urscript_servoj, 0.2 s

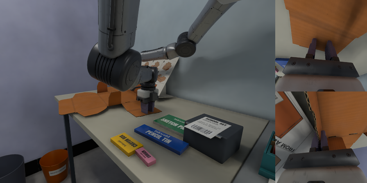R joints 43 22 -45 53 41 -74 -149, 630 -272 84, 11 0 -99, 22 97 3, 4. L joints 23 -6 -67 71 19 -86 60, 350 -115 15, 1 0 -100, -8 -100 0, 28. Torso joints 497. Base. Camera -85 368 260, 70 -67 -23, -69 -72 1
servoj([0.7591, 0.3837, -0.7819, 0.9322, 0.7211, -1.2991, -2.5974]) # right
rq_move(244) # right
servoj([0.4088, -0.1073, -1.1670, 1.2315, 0.3299, -1.4977, 1.0416]) # left
rq_move(178) # left
set_torso([0.497])
set_base([0.000, 0.000, 0.0000])

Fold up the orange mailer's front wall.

servoj([0.7677, 0.3992, -0.7969, 0.9387, 0.7034, -1.3124, -2.6235]) # right
rq_move(255) # right
servoj([0.4005, -0.1238, -1.1776, 1.1953, 0.3249, -1.4733, 1.0425]) # left
rq_move(174) # left
set_base([0.000, 0.000, 0.0001])
